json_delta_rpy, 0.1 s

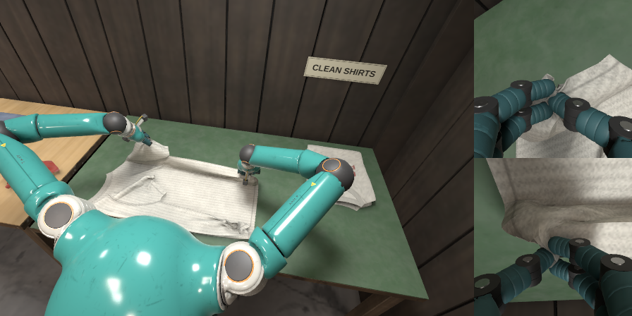R 579 -146 877, 48 6 -88, -11 99 0, 0, tips 0 -8 145, 12 4 146, -12 3 147. L 543 302 974, 62 5 -78, -33 -89 -32, 0, tips 0 5 141, 12 -6 144, -12 -7 144. Base. Camera -145 -250 1652, 71 16 -69, 26 -96 5

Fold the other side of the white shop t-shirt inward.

{"right": {"position": {"x": -4.0, "y": -0.4, "z": 0.6}, "rotation": {"roll": 0.3, "pitch": -1.2, "yaw": 0.0}}, "left": {"position": {"x": -8.7, "y": -1.0, "z": 2.8}, "rotation": {"roll": 0.3, "pitch": -1.6, "yaw": 0.0}}}
